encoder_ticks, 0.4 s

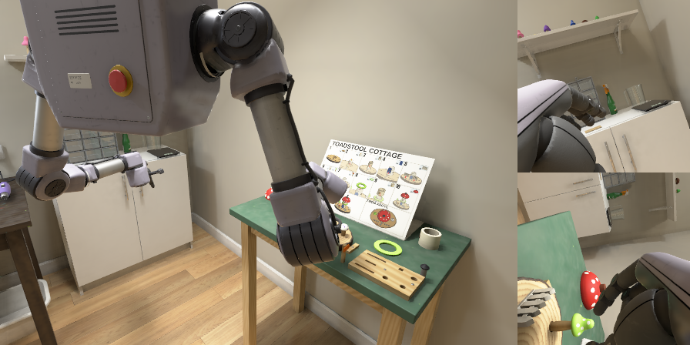R joints -18 22 115 55 -39 -86, 452 -279 110, 69 -8 -72, 34 91 22, 16, tips 15 25 124, 22 68 125, 5 44 74, -11 40 66, -27 37 59. L joints -10 24 100 127 44 -80, 499 453 108, 65 29 -70, -40 -66 -64, 96, tips 15 12 123, 26 -105 124, 5 -106 125, -16 -106 122, -40 -102 103. Torso joints 640. Base. Camera -450 -410 528, 89 31 -33, 33 -94 1
1848,2301,3357,2679,1601,1073,16,15,25,124,22,68,125,5,44,74,-11,40,66,-27,37,59,1935,2319,3183,3495,2551,1132,96,15,12,123,26,-105,124,5,-106,125,-16,-106,122,-40,-102,103,640,0,0,2048

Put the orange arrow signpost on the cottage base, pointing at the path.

1890,2536,3371,2781,1392,1452,16,15,25,124,22,68,125,5,44,74,-12,40,65,-27,38,60,1936,2319,3183,3495,2552,1132,96,15,12,123,26,-105,124,5,-106,125,-16,-106,122,-40,-102,103,640,0,0,2048
